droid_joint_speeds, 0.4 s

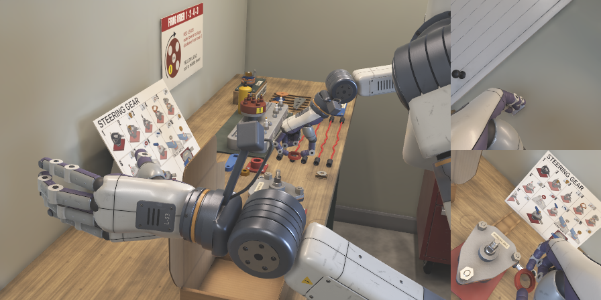R joints 9 65 -32 109 52 -44 12, 477 -326 155, -1 1 -100, 92 38 -1, 18, tips 17 23 107, 17 68 108, 6 45 65, -10 42 57, -22 41 52. L joints -33 18 49 136 54 -24 75, 399 466 458, 91 -40 3, -40 -91 -9, 96, tips 15 12 123, 21 -106 124, 4 -106 125, -13 -107 122, -28 -104 102. Torso joints 927. Base. Camera -19 886 725, 46 -79 -39, -86 -51 2

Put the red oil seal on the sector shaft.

[0.12, -0.48, -0.06, 0.22, -0.71, -0.57, 0.63, 0.97, 0.000, 0.000, 0.000, 0.000, 0.000, 0.000, 0.000, 0.000, 0.000, 0.000, 0.000, 0.000, 0.000, 0.000, 0.000, 0.00, 0.00, 0.00, 0.00, 0.00, 0.00, 0.00, 0.00, 0.000, 0.000, 0.000, 0.000, 0.000, 0.000, 0.000, 0.000, 0.000, 0.000, 0.000, 0.000, 0.000, 0.000, 0.000, 0.000, 0.000, 0.000, 0.000]
